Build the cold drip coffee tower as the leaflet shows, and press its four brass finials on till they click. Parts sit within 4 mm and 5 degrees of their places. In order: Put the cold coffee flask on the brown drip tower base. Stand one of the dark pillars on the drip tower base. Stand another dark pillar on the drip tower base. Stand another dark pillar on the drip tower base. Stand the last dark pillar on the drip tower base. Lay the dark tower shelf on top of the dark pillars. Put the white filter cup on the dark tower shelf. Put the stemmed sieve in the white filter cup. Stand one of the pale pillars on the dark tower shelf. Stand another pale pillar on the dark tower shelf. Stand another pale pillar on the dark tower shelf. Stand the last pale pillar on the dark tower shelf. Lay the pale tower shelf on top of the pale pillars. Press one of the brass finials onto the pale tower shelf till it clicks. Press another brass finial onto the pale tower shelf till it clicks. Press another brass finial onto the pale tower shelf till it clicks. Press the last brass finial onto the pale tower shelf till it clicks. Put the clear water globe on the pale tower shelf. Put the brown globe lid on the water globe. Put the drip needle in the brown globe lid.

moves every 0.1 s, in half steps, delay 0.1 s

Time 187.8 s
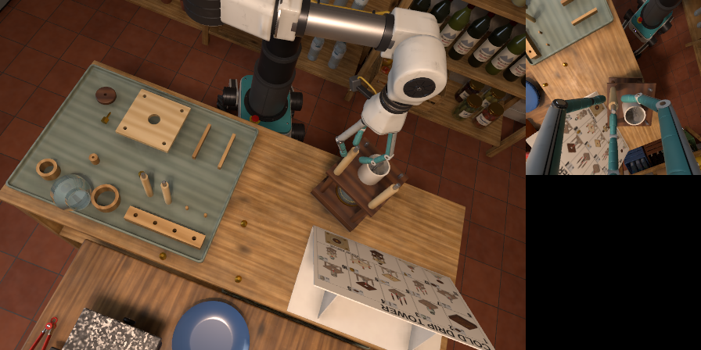C566 R578684347501600500597499525035t500477700i521512700m479512700e493617386

R468438499500498500500
R434466494500496500500
R399502489500494500500
R378526487500494500500
R370542487501492502500
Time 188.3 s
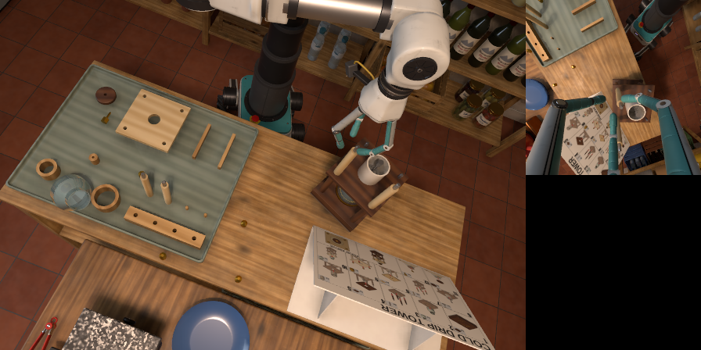C566 R569674346501600499596499526035t500477700i521512700m479512700e486612387

R365546486501492502500e394524528
R365548486501492502500
R365548486501492502500
R365548486501492502500
R365548486501492502500
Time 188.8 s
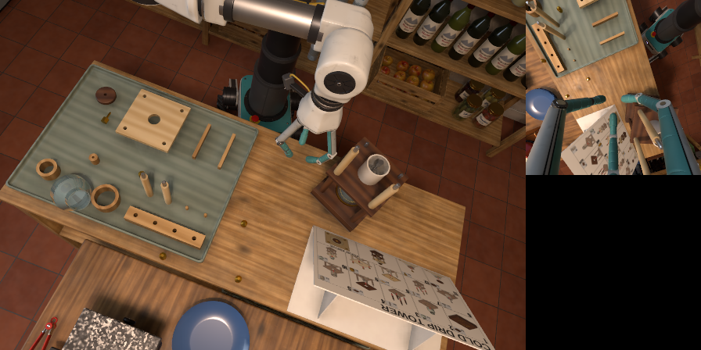C566 R542683343501600500595499531035t500477700i521512700m479512700e464617393

R365548486501492502500e414524547
R365548486501490502500e417518551
R365548486
R365548485498492501500
R363548485500492500500
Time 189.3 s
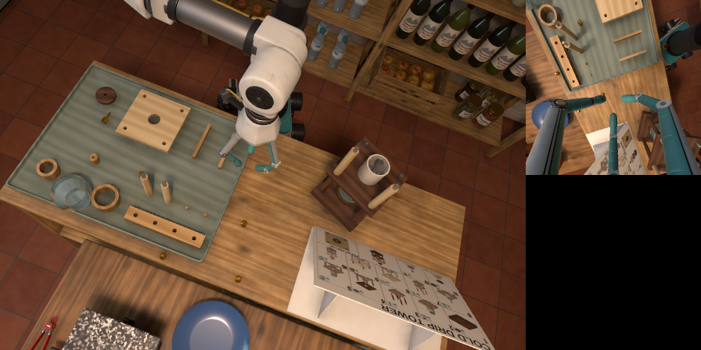C566 R515693340501600500593499537035t500477700i521512700m479512700e447621402

R363548485500490500500
R363548487501492502500
R365546486499492502500e452512545
R370546487499492502500e458512543
R378544487499492502500e465508537
